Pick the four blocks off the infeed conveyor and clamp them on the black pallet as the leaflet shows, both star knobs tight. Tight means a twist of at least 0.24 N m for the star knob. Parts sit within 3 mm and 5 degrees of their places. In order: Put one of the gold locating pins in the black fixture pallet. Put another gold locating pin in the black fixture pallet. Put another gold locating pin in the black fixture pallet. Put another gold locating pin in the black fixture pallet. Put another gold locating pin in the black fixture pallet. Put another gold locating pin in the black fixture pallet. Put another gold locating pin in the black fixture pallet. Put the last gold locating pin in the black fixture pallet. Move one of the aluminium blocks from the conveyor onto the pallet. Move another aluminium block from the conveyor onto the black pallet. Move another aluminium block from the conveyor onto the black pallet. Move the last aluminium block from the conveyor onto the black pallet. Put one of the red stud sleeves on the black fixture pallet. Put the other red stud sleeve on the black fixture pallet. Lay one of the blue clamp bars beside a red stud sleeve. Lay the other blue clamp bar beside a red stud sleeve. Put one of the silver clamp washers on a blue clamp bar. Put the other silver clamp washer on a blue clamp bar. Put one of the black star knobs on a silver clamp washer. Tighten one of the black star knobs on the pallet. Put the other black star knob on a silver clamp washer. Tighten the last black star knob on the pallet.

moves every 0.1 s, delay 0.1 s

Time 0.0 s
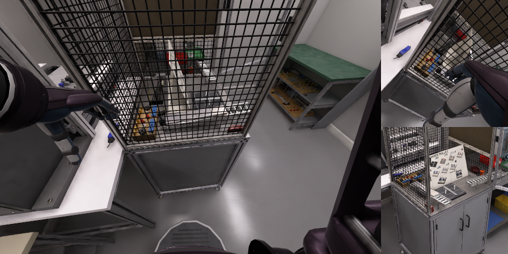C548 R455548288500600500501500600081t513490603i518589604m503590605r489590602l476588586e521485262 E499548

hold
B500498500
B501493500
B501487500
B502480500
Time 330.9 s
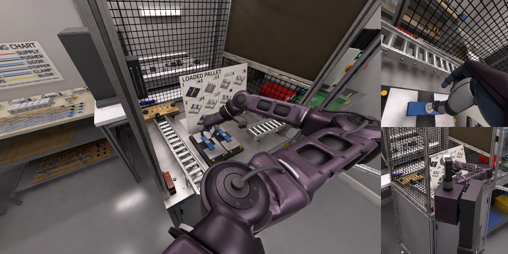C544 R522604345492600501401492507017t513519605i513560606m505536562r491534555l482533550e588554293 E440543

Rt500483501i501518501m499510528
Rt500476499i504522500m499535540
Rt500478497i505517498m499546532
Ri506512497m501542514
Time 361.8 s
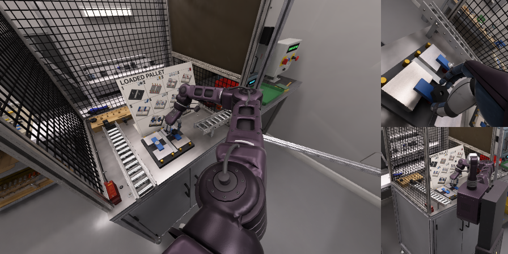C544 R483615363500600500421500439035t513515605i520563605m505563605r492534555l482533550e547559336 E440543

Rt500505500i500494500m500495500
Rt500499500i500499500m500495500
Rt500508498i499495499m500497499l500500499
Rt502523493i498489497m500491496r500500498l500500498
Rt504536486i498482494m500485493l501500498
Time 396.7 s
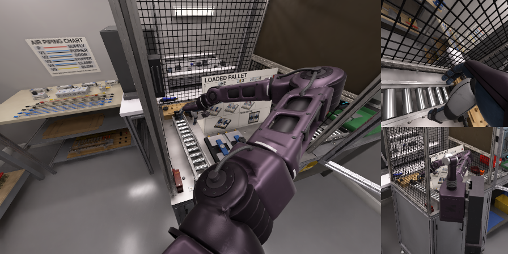C544 R500602368488599507412486546058t512504604i520575605m505575605r491534555l482533549e572537315 E440543

R487500522500513500500t500505500i500495500m500495500
R485500527500516500500t500501500i500499500m500499500
R484500528500517500500t500506500i500497500m500497499r500500499
R484500530501517500500t500502500i500499500m500498500r500500501
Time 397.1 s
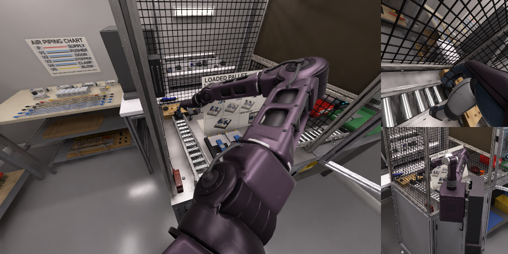C544 R495602379490599508424487563048t513509605i520569605m505570605r491534555l482533549e562533323 E440543

R484499532501518500500t500506500i500496500m500496500r500500499
R485499534501518500500t500499500i500499500m500499500r500500501
R485499537501518500500
R484500540501517500500m500501500
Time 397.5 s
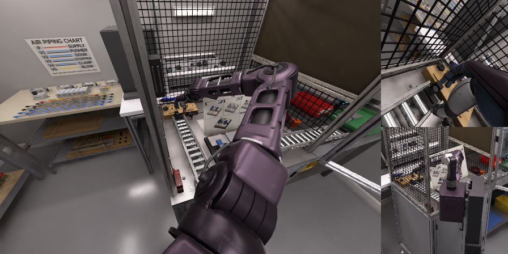C544 R490602392492599511440487579041t513513605i520567605m505566605r492534555l482533549e557541329 E440543

R481502542501515500500
R478506542501510500500
R473511534501500500500e450549512
R468514523501491500500
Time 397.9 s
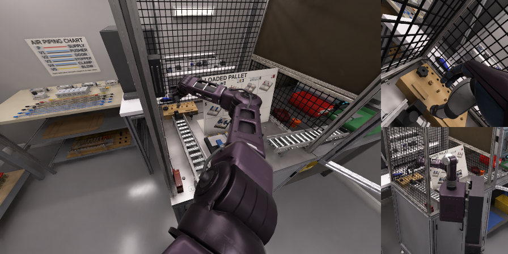C544 R483604410494599512458486590044t512511605i520567605m505567605r492534556l482533549e544566337 E440543

R470513513501486499500
R475512506501484499500
R481508503502487500500
R487505501502491501500
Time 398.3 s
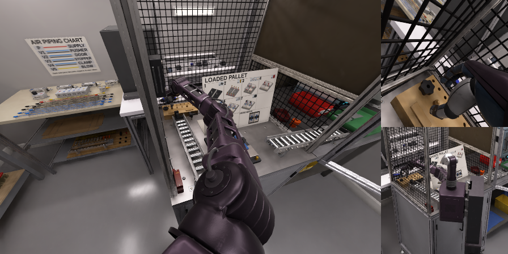C544 R471610418492599510442487581044t512511605i520567605m505567605r492534556l482533549e526575340 E440543

hold
R498500499500499500500
hold
hold
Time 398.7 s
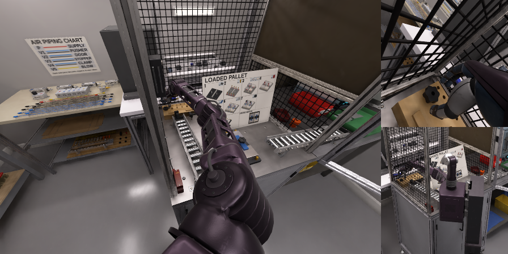C544 R467612419491599510436486576044t512511605i520567605m505567605r492534556l482533549e521576340 E440543

hold
hold
R501498498
R501497498
R501498498
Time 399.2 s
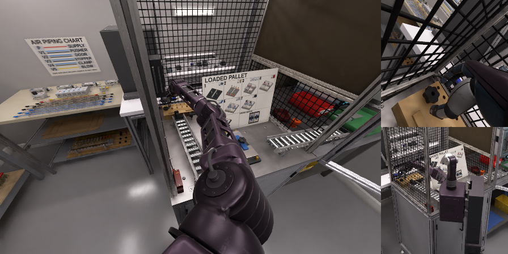C544 R468612419491599510436486576044t512511605i520567605m505567605r492534556l482533549e522576340 E440543

hold
hold
hold
R496504500
R492509501
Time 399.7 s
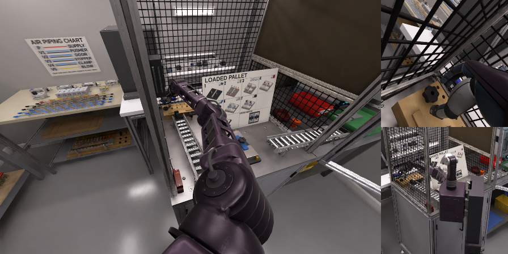C544 R468611419491599510436486576044t512511605i520567605m505567605r492534556l482533549e522576340 E440543

R493511500
R496511499
R500509499
R500508498
